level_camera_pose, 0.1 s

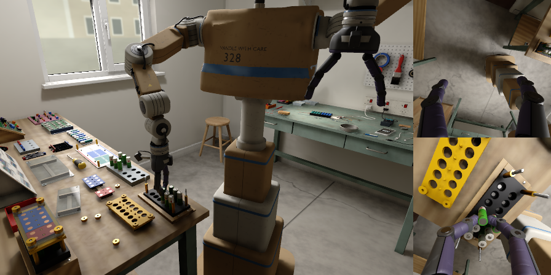R -153 498 773, 0 100 2, 18 -2 98, 12, tips 0 -13 146, 0 15 146. L 312 129 583, 0 100 0, -90 0 43, 126, tips 0 75 146, 0 -74 147. Base. Camera 1371, 0 36 93, 100 0 0
R462625443500600502518498598012t500500500i500500500 L578532396500600500410500543126t500500500i500500500 B500500500

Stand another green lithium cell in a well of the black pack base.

R462626443500600501518499598000t500517492i500477489
